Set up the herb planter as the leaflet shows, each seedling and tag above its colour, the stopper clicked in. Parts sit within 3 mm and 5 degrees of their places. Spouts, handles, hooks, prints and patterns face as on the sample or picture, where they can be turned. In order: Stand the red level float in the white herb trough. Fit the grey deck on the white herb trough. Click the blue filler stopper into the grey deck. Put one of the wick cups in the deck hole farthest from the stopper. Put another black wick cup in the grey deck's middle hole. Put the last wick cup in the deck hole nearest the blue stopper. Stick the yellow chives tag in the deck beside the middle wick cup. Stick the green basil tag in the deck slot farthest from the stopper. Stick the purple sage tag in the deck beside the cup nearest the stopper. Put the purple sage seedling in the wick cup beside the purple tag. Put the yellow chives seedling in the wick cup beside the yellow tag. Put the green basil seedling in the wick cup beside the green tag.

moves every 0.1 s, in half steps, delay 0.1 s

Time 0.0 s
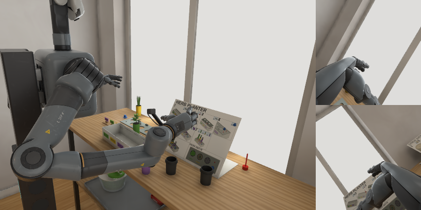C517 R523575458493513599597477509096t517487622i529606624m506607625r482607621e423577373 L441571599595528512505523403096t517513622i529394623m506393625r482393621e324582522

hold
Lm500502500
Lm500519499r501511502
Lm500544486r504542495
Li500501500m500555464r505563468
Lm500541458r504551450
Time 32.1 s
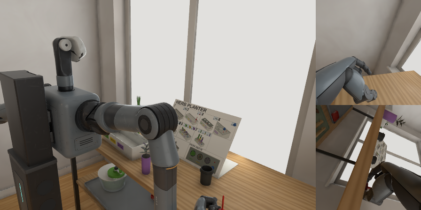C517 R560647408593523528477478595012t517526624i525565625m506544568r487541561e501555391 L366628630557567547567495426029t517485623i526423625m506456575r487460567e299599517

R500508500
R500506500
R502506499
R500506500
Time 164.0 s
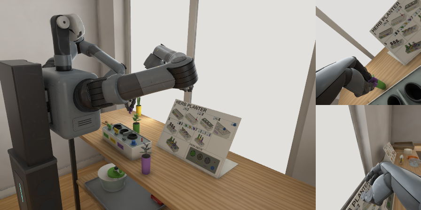C517 R539561529541571558582500442030t517524624i526570625m506570625r487540567e521527432 L462600549498599516425509435001t517465623i524448625m506447625r487459561e390512579

L481554413498502501500
L483566421
L489570439499502498500
L495570458
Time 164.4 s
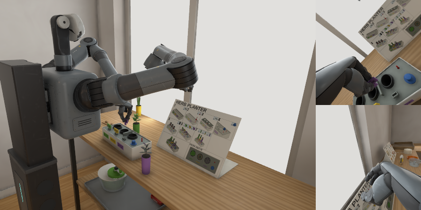C517 R539561529541571557582500442030t517524624i526570625m506570625r487540567e521527432 L459613531498599516424509436001t517465623i524448625m506447625r487459561e411520574

L496558480
L498542494
L500520500
L500506500
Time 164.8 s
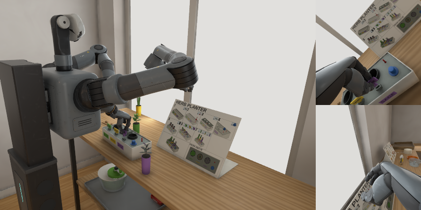C517 R539561529540571558582500442030t517524624i526570625m506570625r487540567e521527432 L458624527499599516424510436001t517465623i524448625m506447625r487459561e418526572

hold
hold
hold
L497500503502502499500
L497502503
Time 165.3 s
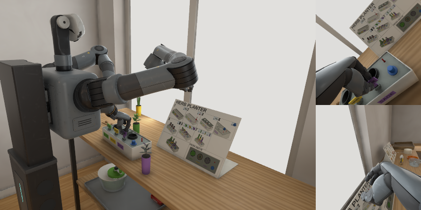C517 R539561529540571558582500442030t517524624i526570625m506570625r487540567e521527432 L458624527500599516423510437001t517465623i524448625m506447625r487459561e418526572

L497504503
hold
L500504500
L500506500
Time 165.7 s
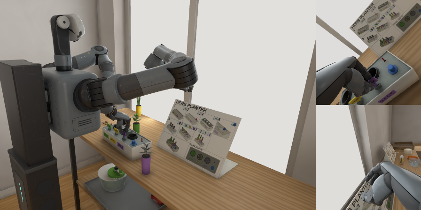C517 R539561529540571558582500442030t517524624i526570625m506570625r487540567e521527432 L458625527500599516423510437001t517465623i524448625m506447625r487459561e418527572

L500508500
L500510500
L500510500
L500508500
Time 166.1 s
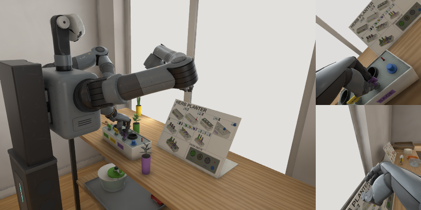C517 R539561529540571558582500442030t517524624i526570625m506570625r487540567e521527432 L458627527500599516423510437001t517465623i524448625m506447625r487459561e419528571

L500508500
L500508500
hold
hold
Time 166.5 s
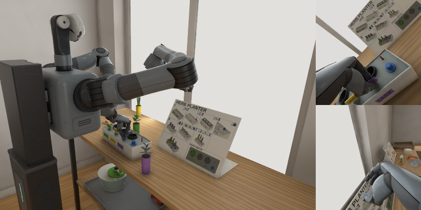C517 R539561529540571558582500442030t517524624i526570625m506570625r487540567e521527432 L458628527500599517423510437001t517465623i524448625m506447625r487459561e419529571

hold
Lt500498500i500502500m500501500
L500498500t499500500i500501500m500501500
Lt500501500i500499500m500499500
Lt500501500i500497500m500498500
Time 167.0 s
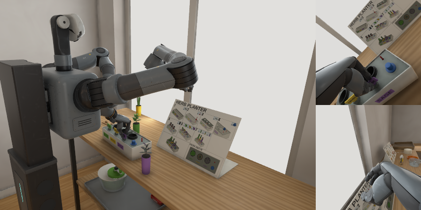C517 R539561529540571558582500442030t517524624i526570625m506570625r487540567e521527432 L458628527500599516423510437002t516466624i524448625m506447625r487459561e419529571

Lt501502500i500497500m500497500
Lt500503500i500496500m500497500
L500496500t500508500i501487500m500490500r500501502
L499492498t500512500i502483500m500486500r500501504
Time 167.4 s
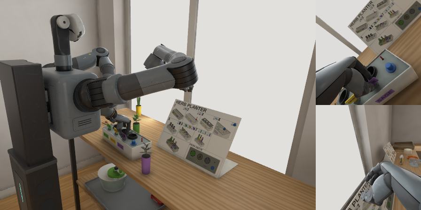C517 R539561529540571558582500442030t517524624i526570625m506570625r487540567e521527432 L458628527500599516423510437008t517469624i524444625m506444625r487459561e419529571

L497482500t500509500i501487500m500488500r500501504
L496472501t500503500r500500503
L491458502t500499500r500500502
L491448502
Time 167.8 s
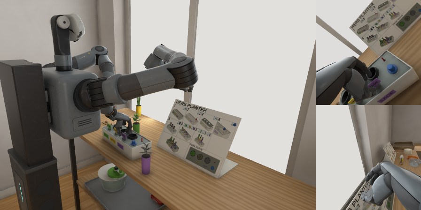C517 R539561529540571558582500442030t517524624i526570625m506570625r487540567e521527432 L457623527500599516423511437032t517478624i526430625m506430625r487460565e416524572

L491448502r500500501
L493456501
L496476501
L497492500501500502500
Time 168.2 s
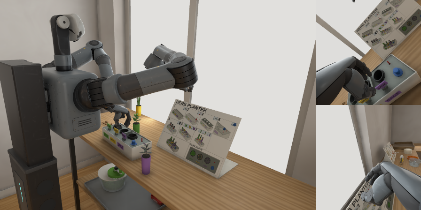C517 R538561529540571558582500442030t517524624i526570625m506570625r487540567e521527432 L456613528500599516423511437031t517477624i526429625m506430625r487460567e410518573

L500500500
hold
hold
hold
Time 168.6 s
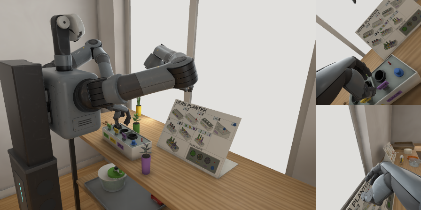C517 R539561529540571558582500442030t517524624i526570625m506570625r487540567e521527432 L455613528499599517423510437031t517477624i526429625m506430625r487460567e411518573

Lt500501500i500499500
Lt500508501i501490501m500509494
Lt500521501i502478501m500522478
Lt500530499i503472499m500523463
Lt500527497i502476497m500514463
Lm500503476
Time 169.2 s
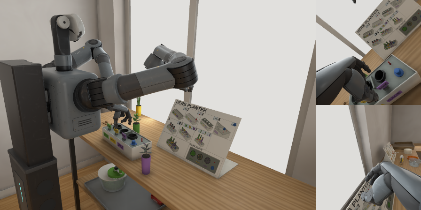C517 R539561529540571558582500442030t517524624i526570625m506570625r487540567e521527432 L455613528499599517423510437056t517501625i528404626m506454594r487460567e411518573

Lm500502490
Lt500503499m500501494
hold
hold
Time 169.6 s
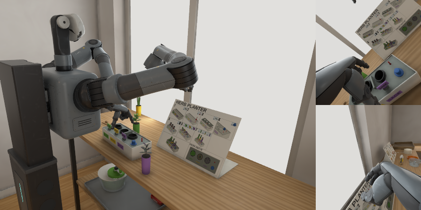C517 R539561529540571558582500442030t517524624i526570625m506570625r487540567e521527432 L455613528499599517423510437070t517512622i529395624m506456576r487460567e411518573

hold
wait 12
L505500491495500497500t500490502i499508502
L514502479487500493500t500489502i499513501
L525508461478498489500t500491501i499513501
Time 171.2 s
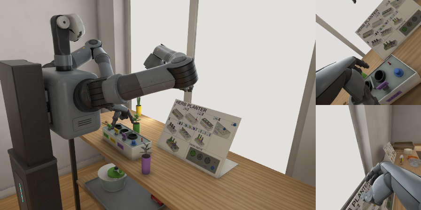C517 R539561529540571558582500442030t517524624i526570625m506570625r487540567e521527432 L456613526501599514423510437064t517508623i529399625m506456575r487460567e411519573

L534514450473496486500t500495500i500504500
L539518440472496484500t500496500i500503500
L541518436471496483500i500503500
L541520433468498482500t500486501i499515500m500500498r500500498
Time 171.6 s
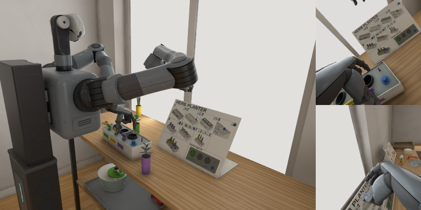C517 R539561529540571558582500442030t517524624i526570625m506570625r487540567e521527432 L464616515511599495426505433051t517500624i528409625m506456575r487460567e417527573

L543520435468498482500t500496500i500503500m500500499r500500501
L543520435468498482500t500501500i500497500m500500501r500500501
L543520435468496482500m500500501r500500501
L539520437469496481500
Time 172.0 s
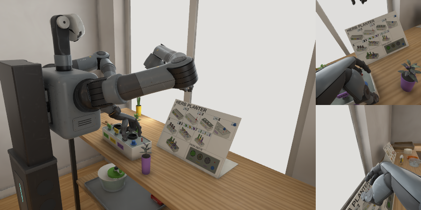C517 R539561529540571558582500442030t517524624i526570625m506570625r487540567e521527432 L474621500524593473427499432045t517495624i527412625m506456575r487460567e423538571

L534518444471496483500
L526512459477498488500
L517506473485498491500
L507502487493500495500i500499500
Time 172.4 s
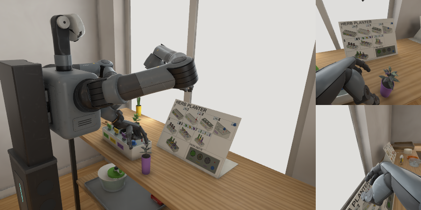C517 R539561529540571558582500442030t517524624i526570625m506570625r487540567e521527432 L481624488534584457428493431048t517498624i527411625m506456575r487460567e426548569

L502500496
hold
hold
L506508495t500499500i500501500
L513518487t500497500i500503500
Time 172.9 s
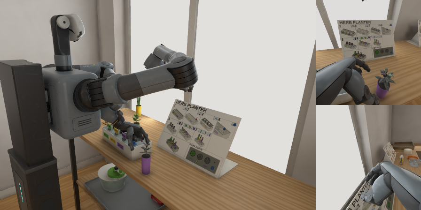C517 R539561529540571558582500442030t517524624i526570625m506570625r487540567e521527432 L482624487535583456428493431048t517498624i527410625m506456575r487460567e426548568

L519524479497500500500
L521526475t500497500i500503500
L520528474500498500500t500497500i500503500
L520528476i500503500
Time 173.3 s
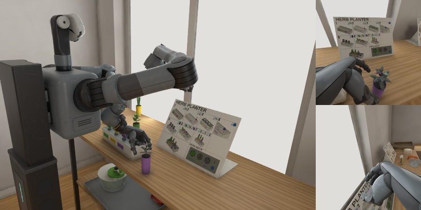C517 R539561529540571558582500442030t517524624i526570625m506570625r487540567e521527432 L486629483535582455428493431043t517494624i527413625m506456575r487460567e430554564

L516524479t500498500i500504500
L513518484t500498500i500504500
L508510491i500504500
Lt500498500i500504500
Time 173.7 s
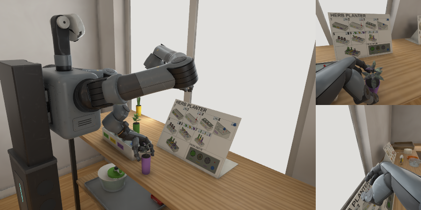C517 R539561529540571558582500442030t517524624i526570625m506570625r487540567e521527432 L490634479535582455429493430038t517492624i527418625m506456575r487460567e433557560

Li500505500
Lt500498500i500505500
Lt500497500i500505500
Li500506500
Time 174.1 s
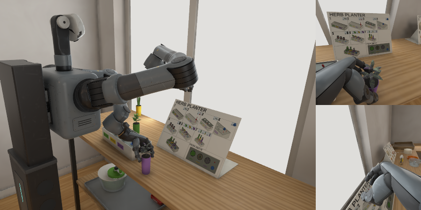C517 R539561529540571558582500442030t517524624i526570625m506570625r487540567e521527432 L490634479536582455429493430034t517490624i526424625m506456575r487460567e433557559

Lt500497500i500506500
Lt500496500i500506500
Lt500496500i500506500
Lt500500499i500502500
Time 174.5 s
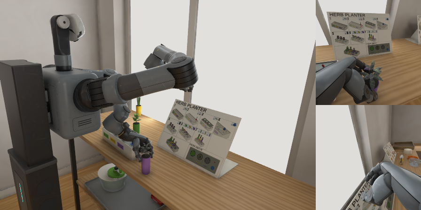C517 R539561529540571558582500442030t517524624i526570625m506570625r487540567e521527432 L490634479536582455429493430027t517487624i526430625m506456575r487460567e433557560

Lt500496499i500505498r500500499
Lt500492499i499508497m500500497r500500497
Lt501488499i499511497
Li499510498m500500497r500500497
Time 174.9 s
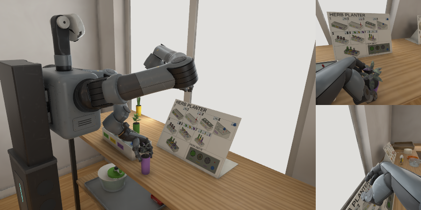C517 R539561529540571558582500442030t517524624i526570625m506570625r487540567e521527432 L490634479536582455429493430026t516486623i525432624m506456573r487460565e433557560

Lt502488499m500500497r500500497
Lm500500497r500500497
Lt502489499m500500497r500500497
L500496500
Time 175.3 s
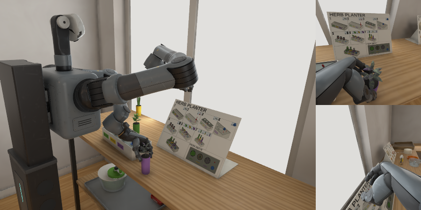C517 R539561529540571558582500442030t517524624i526570625m506570625r487540567e521527432 L490634479536582455429493430025t516485623i525432625m506456569r487460561e433557560

L498482501i499511497m500500497r500499497
L498464507500502500500
L494444521500504500500
L488430536500508500500m500500497r500499498
